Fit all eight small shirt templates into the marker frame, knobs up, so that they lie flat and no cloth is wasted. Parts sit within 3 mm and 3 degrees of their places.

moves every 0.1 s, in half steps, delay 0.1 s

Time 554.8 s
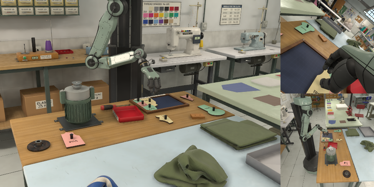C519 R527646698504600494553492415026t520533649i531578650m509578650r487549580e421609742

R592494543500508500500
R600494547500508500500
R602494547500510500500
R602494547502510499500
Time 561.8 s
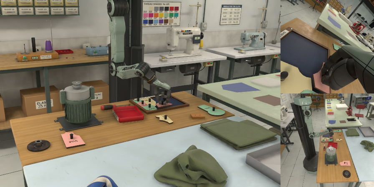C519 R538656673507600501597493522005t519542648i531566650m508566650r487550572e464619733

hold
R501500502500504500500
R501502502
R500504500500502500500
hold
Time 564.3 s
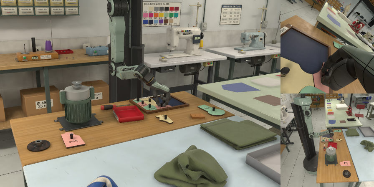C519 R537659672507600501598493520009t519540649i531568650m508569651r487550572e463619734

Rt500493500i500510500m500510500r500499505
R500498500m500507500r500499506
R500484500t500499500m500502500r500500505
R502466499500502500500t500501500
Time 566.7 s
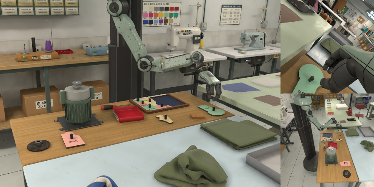C519 R614643661504600494553493415025t519534648i530578650m508578650r487549579e512605716

hold
R499502498
hold
hold
R500502500
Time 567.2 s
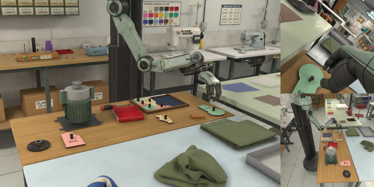C519 R614643661504600494553493415025t519534648i530578650m508578650r487549579e512605716

R506512505
R515524509
R520540512
R521556514
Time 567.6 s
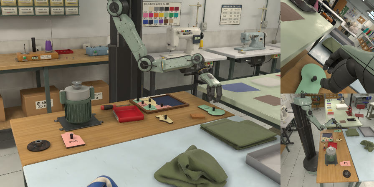C519 R616647662504600494553493415025t519534648i530578650m508578650r487549579e513605716

R513558510
R505548504
R500534500
R500520500
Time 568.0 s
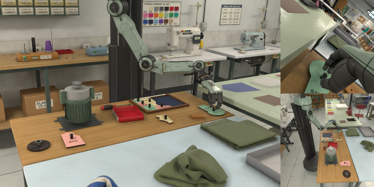C519 R618659664504600494553493415025t519534648i530578650m508578650r487549579e514604717

hold
R500502500
hold
hold
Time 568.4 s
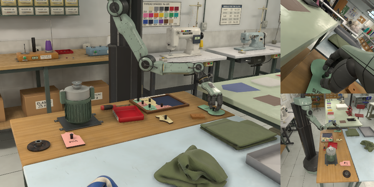C519 R618661664504600494553493415025t519534648i530578650m508578650r487549579e514604717

hold
hold
R498498501
hold
R500498500
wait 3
Rt500503500i500496500m500496500
Rt500504500i500494500m500495500
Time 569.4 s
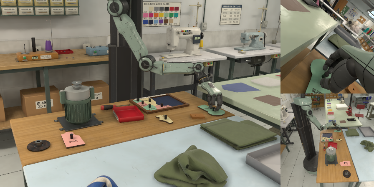C519 R618660664504600494553493415025t519534648i530578650m508578650r487549579e514604717

Rt500504500i500494500m500495500
Rt500504500i500494500m500494500
Rt500503500i500494500m500494500
Rt500503501i500494500m500494500
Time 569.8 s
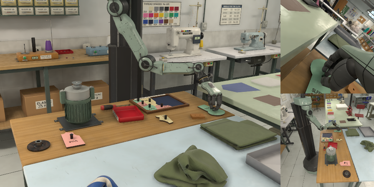C519 R618660664504600494553493415013t519539648i530571650m508571650r487549579e514604717

Rt500504500i500494499m500494499
Rt500505500i500494500m500494500
Rt500503499i500498499m500499499
Rt501507498i499498499m499498499r500500498
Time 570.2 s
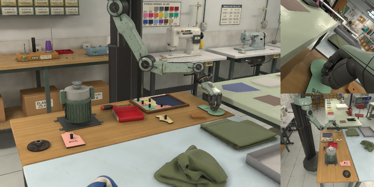C519 R618660664504600494553493415006t519541649i531565651m509566651r487549579e514604717

Rr500500496
Ri499497499m500498499
Rt500505499r500500497
Rr500500497
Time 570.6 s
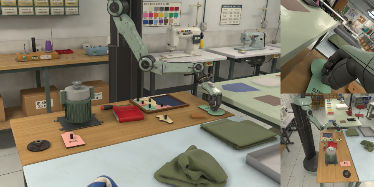C519 R618660664504600494553493415005t520542649i531566650m508566650r487549576e514604717

hold
R500492500r499501497
R500480500
R495460504498500501500
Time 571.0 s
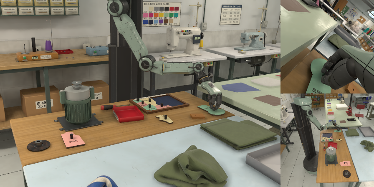C519 R618659664504600494553493415005t519542649i531566650m508566650r486549572e514604717

R486438505
R465438514500502500500
R432458527
R408478538501504502500
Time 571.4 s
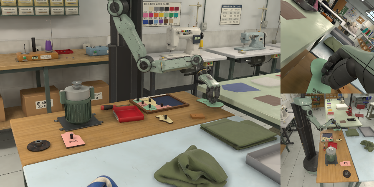C519 R613648666504600494552492415005t519542649i531566650m508567650r486550571e511606718

R395490541
R392498544501504502500
R390502545501504502500
R389502546501504502500
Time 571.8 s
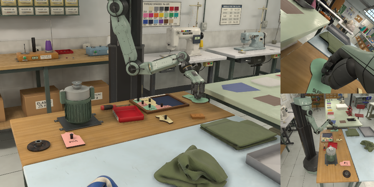C519 R590645675504600494550492414005t519542649i531566650m508567650r486550571e492614724

R388502544501504502500
R388502544500506503500
R389502543
R390502545501504502500
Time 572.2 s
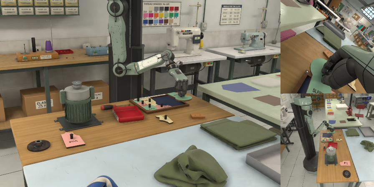C519 R566645685504600493547492412005t519542649i531566650m508567650r486550571e469618731

R390504545501504502500
R400514540501504502500
R425534528
R457548516501502502500
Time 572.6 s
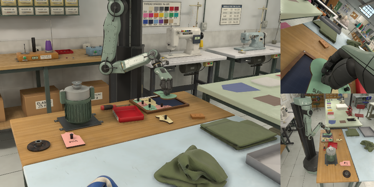C519 R544647694504600493545492411005t519542649i531566650m508567650r486550571e445617736

R483542508
R497528502
R500512500501500502500
hold
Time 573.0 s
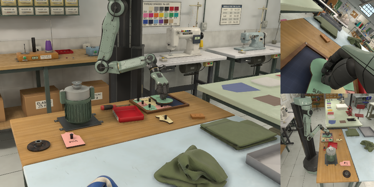C519 R540655696503600494544493411005t519542649i531566650m508567650r486550571e437615736

hold
R500498500500502500500
R501500502500508500500
R501502502500510500500
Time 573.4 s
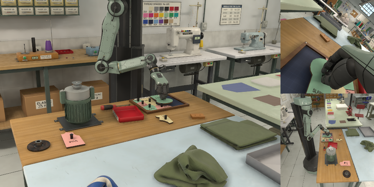C519 R540655696503600494543493410005t519542649i531566650m508567650r486550571e437615736

hold
R498504501
R498506501
R500506500
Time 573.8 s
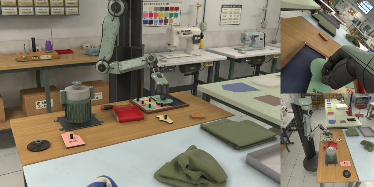C519 R540656696503600494540493408005t519542649i531566650m508567650r486550571e438615736

R500506500t502505499
R499508498
R496506498
R496504498
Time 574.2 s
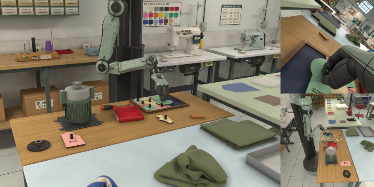C519 R540658696503600494540493409005t520542649i531566650m508566650r486550571e438615736

R496504501
hold
R498502501
hold
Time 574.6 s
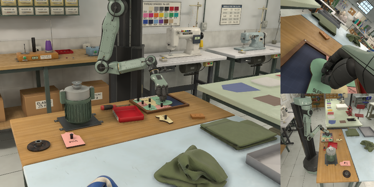C519 R539658696503600494540493409005t520542649i531566650m508566650r486550571e437615736

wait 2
Rt500502499i500498499
R500498500t500501500i500499500m500499500
Rt500499500i500501500m500501500
hold
Rt500499500i499501500m500501500
Rt500499500i499501500m500502500
Rt500496500i500504500m500505500
Rt500493500i500511500m500510499r500499503
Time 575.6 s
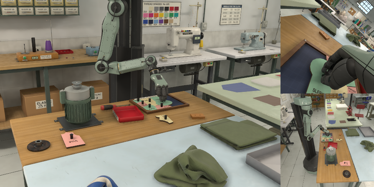C519 R539659696503600494540493409009t520541649i531569651m508569650r486550571e437615736

Rt500492499i500512498m500510499r500499506
R500498500t500496500i500507499m500506500r500499506
R500486500i500501500r500500505
R499468498
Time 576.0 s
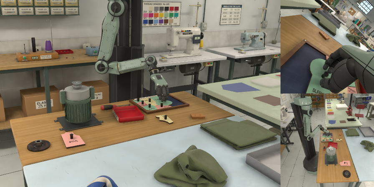C519 R539658696503600494540493409027t520533649i531580650m508579650r486549577e437615736

R486450485500506500500m500499500
R470438465500514500500
R453454443500522500500
R437480425500528500500
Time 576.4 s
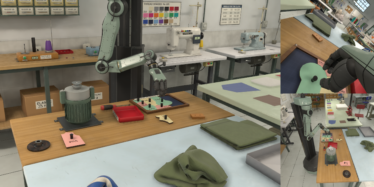C519 R535647690503600494533493406026t520534649i531579650m508578650r486549579e438615737

R430496417498530501500
R430500417498530501500
R430502420498530501500
R432502419498530501500
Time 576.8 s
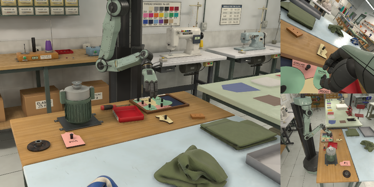C519 R520645673502600494512494401026t520534649i531579650m508578650r486549579e439615745

R432502419497530502500
R430502417497532502500
R427500413498534501500
R426500408498534501500
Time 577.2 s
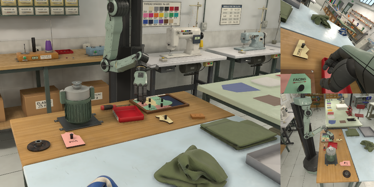C519 R505646655500600494489494401026t520534649i531579650m508578650r486549579e447616750

R423502405498534504500
R419502403498536504500
R418500401498538501500
R420500400498538501500
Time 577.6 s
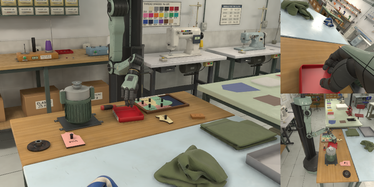C519 R488646634498600494463494407026t520534649i531579650m508578650r486549579e459618742

R419500399497536502500
R420500400498536504500
R417500403500538503500
R413498405498538501500
